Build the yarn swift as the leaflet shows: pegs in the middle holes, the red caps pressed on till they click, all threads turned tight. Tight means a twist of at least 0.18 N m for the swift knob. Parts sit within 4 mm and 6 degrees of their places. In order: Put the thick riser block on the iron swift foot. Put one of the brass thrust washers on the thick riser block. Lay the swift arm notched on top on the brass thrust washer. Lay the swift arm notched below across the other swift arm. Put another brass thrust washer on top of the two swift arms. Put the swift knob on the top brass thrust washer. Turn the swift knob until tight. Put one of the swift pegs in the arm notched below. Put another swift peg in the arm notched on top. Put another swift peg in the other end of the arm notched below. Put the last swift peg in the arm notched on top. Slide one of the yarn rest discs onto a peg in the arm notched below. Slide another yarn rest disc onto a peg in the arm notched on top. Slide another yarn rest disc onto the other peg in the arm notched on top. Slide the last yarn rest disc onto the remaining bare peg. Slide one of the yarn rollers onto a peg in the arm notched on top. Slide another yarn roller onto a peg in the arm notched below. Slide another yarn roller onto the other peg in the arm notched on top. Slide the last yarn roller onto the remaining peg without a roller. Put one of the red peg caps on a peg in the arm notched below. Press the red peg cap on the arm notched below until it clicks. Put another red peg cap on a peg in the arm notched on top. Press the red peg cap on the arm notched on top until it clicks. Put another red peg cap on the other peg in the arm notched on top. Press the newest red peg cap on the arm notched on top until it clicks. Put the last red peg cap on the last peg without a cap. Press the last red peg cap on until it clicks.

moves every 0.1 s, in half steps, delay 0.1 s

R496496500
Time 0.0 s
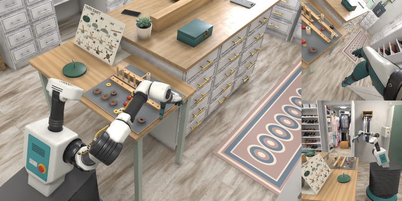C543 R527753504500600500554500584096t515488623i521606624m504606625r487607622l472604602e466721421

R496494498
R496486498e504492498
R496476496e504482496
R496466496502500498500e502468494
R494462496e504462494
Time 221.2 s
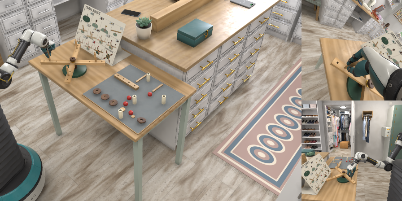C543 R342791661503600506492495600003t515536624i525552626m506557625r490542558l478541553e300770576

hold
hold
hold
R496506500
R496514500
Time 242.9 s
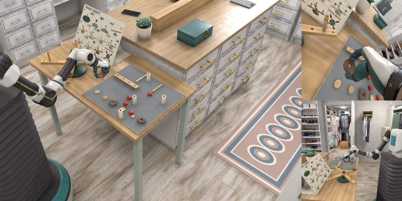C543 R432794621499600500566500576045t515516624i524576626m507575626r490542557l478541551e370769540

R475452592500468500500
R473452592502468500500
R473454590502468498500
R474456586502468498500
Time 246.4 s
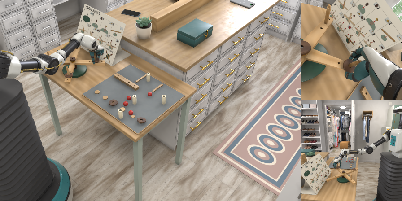C543 R418799662499600499519501598045t516515624i524576626m506574625r490543556l478542550e371743573

hold
hold
hold
Rt499518497m500491498
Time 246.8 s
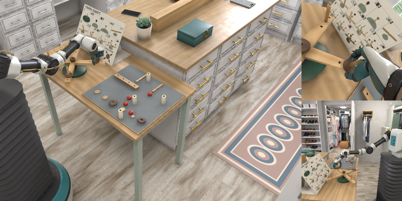C543 R418800662500600500519500598045t516515624i524576626m506574625r490543556l478542550e371743573

hold
hold
R496496498
hold
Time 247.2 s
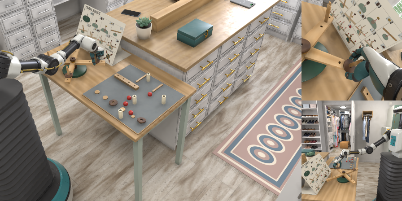C543 R418800662500600500519500598045t515516624i524576626m506575625r490543556l478542550e371743573

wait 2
Rt500509499i500496499m500495499
R498494498t501500500i500499500m500499500
Rt500498500i500502500m500502500
R498492498t500496500i500504500m500504500
Rt500492500i500511500m500511500r500499502l500499501
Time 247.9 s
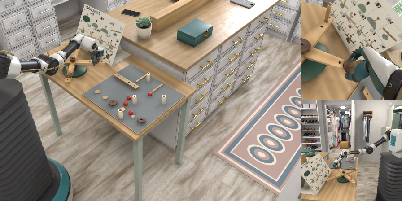C543 R418800662500600500519500598049t515513624i524577626m506576625r490543556l478542550e371743573

Ri500509500r500497503l501498505
Rt500496500r500498506l500499504
Ri500501500r500499504l501498504
Rt500501500r500500503l501499504
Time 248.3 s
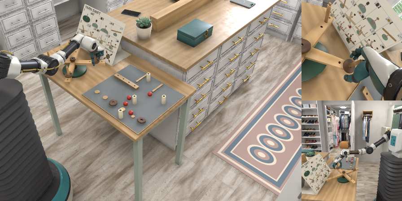C543 R418800662500600500519500598065t515506624i524587626m506586625r490540560l478540555e371743572

R496482498t500497500i500504500m501504500r500500502l501499504
R496460498r500500502
R496432498i500503500r500500502l500500502
R496408498m500501500r500500502
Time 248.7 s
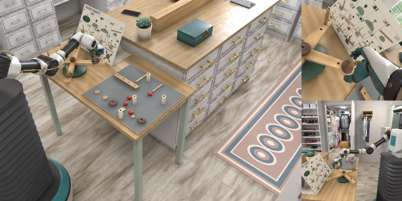C543 R418795662500600500519500598071t515504624i524590626m507590625r490540563l479539559e370744572

R501398490500502500500r500500502
R506404475500506500500
R518438450498514500500
R530482424498524502500
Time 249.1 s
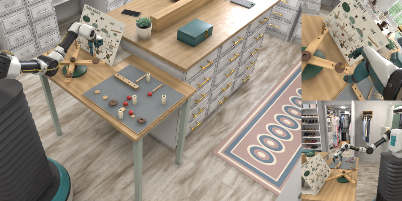C543 R419776659501600501522499598072t515504624i524590626m507590625r490540565l479539560e370744572

R537516405500528502500
R539526401500530500500
R539524403500530500500
R539524403498530500500
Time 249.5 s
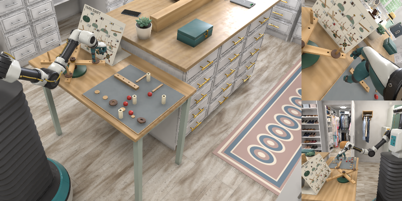C543 R427779640500600501541499591072t515503624i524590626m506590625r490540566l479539560e372756560

R537524403498528500500
R537524403500528500500
R539524401500530500500
R539524403500530500500
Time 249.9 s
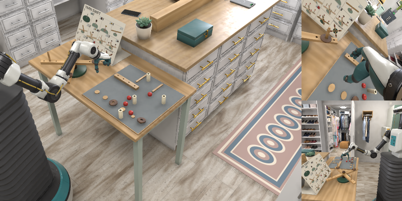C543 R435785620500600501559499581072t515503624i524590626m506590625r490540566l479539560e376765544

R539524403498530500500
R539524403498530500500
R539524403500530500500
R537524405500530500500
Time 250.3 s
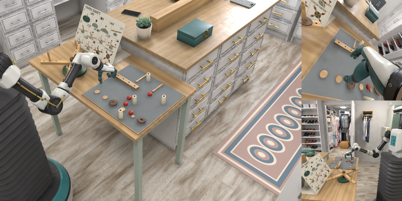C543 R444790600500600500575500566072t515503624i524590626m506590625r490540566l479539560e381769525

R535524409500528498500
R532526417500524500500
R524530442500518500500
R512530471
